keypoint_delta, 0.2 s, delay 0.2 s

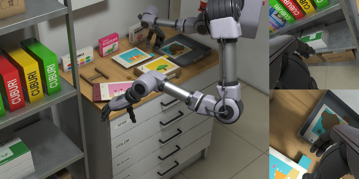R 96 1159 1998, -27 94 -22, 72 35 60, 46, tips 15 16 125, 23 77 126, 5 77 125, -11 40 66, -27 38 60. L -62 1060 1247, 0 100 0, 95 0 -31, 96, tips 15 12 123, 26 -105 124, 5 -106 125, -16 -106 122, -40 -102 103. Base. Camera 1239, 0 59 81, 100 0 0

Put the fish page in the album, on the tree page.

R497549497502501500496499494t500501500i500500500m500500500r500500500l500500500 L500500500 B500500500
